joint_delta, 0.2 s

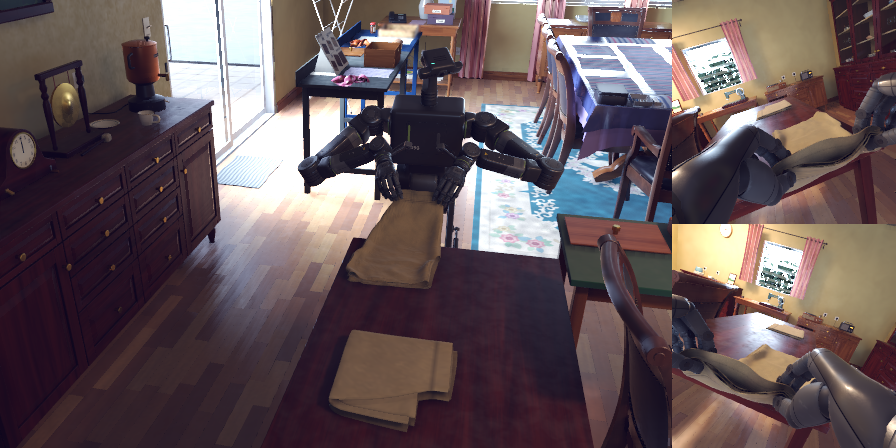R joints 58 42 -53 140 18 -81 80, 471 -69 127, 38 40 -84, 92 -3 40, 0, tips 17 41 123, 24 55 126, 4 55 125, -13 48 121, -28 50 110. L joints 72 49 -67 139 22 -72 89, 474 68 128, 36 -42 -83, -92 2 -40, 0, tips 18 -41 123, 25 -57 126, 5 -55 126, -12 -50 122, -28 -52 109. Torso joints 182. Base. Camera 2550 91 1026, -88 -16 -44, -18 98 0

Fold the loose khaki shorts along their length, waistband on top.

R569479539486639427501500t503529485i496481492m501490496r500500500l500500500 L566486536487649450482499t501471485i495518492m500510495r500499500l500500500 B500500500
